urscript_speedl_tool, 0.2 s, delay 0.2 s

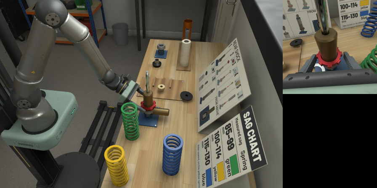R -10 715 706, 80 51 -32, -37 0 -93, 79. Camera 800, -3 68 74, 100 4 0

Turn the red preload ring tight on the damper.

speedl(in_tool([-0.009, -0.013, -0.004, 0.00, 0.29, -0.01]), a=5)
rq_move(71)
